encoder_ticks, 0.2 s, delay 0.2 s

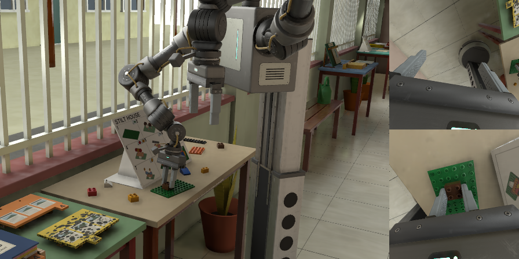R joints 55 23 -124 111 -44 -54 -42, 278 -154 34, 16 7 -99, 46 -89 0, 30. L joints -28 128 20 115 -63 24 138, 426 468 466, 0 0 -100, 0 -100 0, 110. Torso joints 925. Base. Camera 894 1480 725, -39 -88 -26, -92 39 4
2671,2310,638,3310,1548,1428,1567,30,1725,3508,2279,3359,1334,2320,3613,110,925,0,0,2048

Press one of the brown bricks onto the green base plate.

2664,2311,634,3293,1574,1434,1541,0,1724,3508,2279,3358,1335,2320,3612,110,925,0,0,2048
